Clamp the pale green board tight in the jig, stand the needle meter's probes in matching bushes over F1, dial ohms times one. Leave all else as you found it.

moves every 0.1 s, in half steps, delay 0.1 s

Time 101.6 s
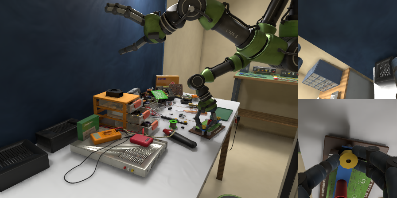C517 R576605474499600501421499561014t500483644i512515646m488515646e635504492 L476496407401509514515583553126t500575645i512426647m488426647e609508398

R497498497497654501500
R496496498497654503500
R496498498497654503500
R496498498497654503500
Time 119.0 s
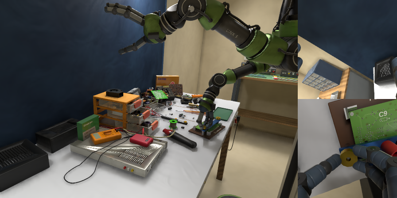C517 R575605473500600500581500559014t500484644i512516646m488514646e664508495 L476496407401509514515583553126t500575645i512426647m488426647e609508398

hold
Rt500514494i500489496m500490496
hold
hold
R499498502t500507497i500494498m500495498
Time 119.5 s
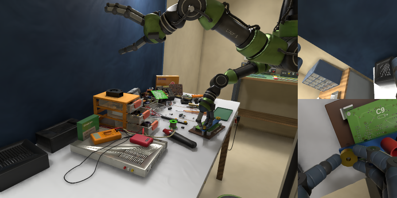C517 R575605473500600500582500557014t500484644i512516646m488514646e664508496 L476496407401509514515583553126t500575645i512426647m488426647e609508398

Rt500499500i500499500m500499500
Rt500498500i500501500m500501500
Rt500498500i500502500m500502500
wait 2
R502498501502484501500t500498500i500503500m500502500
R502496501502458501500t500499500i500502500m500502500
R503494499500422500500
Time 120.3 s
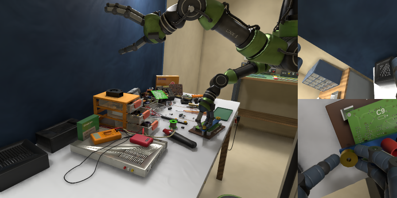C517 R575605473500600500582500558020t500481644i512519646m488518646e664508496 L476496407401509514515583553126t500575645i512426647m488426647e609508398

R503492499500388500500m500501499
R502490496500364500500
R502492496498350499500
R501494498498344499500m500499500
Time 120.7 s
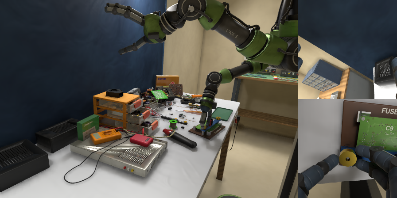C517 R575604474500600502535499594023t500479644i512520646m488519645e656507495 L476496408401509514515583553126t500575645i512426647m488426647e609508398

R503496499498342499500t500499500i500501500m500502501
R502498501499342497500t500498501
R504498500501342498500i500502500m500503501
R504498502502342496500t500498501
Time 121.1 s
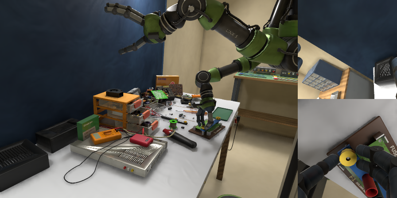C517 R575604473498600501462499592024t500479644i512521646m488520646e645506494 L476496407401509514515583553126t500575645i512426647m488426647e609508398

R506498502502344496500
R504498502503344497500
R504498502503342497500t500499500
R504496502503342499500
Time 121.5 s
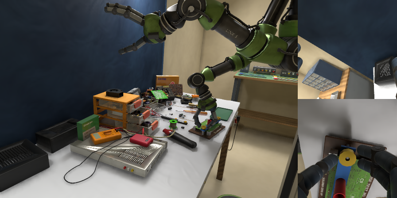C517 R575604474498600500405499533028t500477645i512522646m488522646e633503491 L476496407401509514515583553126t500575645i512426647m488426647e609508398

R501496503503342499500
R503498503503342499500
R503498503503342499500
R504500502503344499500
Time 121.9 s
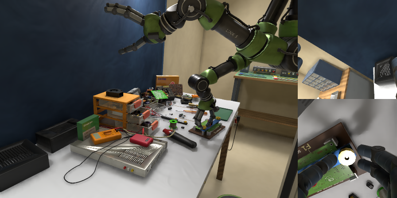C517 R575604474499600499413498450028t500476645i512522646m488522646e631502486 L476496407401509514515583553126t500575645i512426647m488426647e609508398

R502498501502344501500
R502500501504344502500
R502498501504342502500
R500500500504342502500
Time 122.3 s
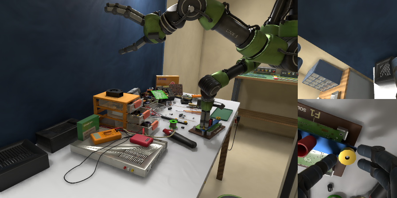C517 R575604474500600499491499400028t500476645i512522646m488522646e644506487 L476496407401509514515583553126t500575645i512426647m488426647e609508398

R500500500502342501500
R500502500499342502500
R503504499499342502500
R503504499498356504500t500502500i500499500m500499500
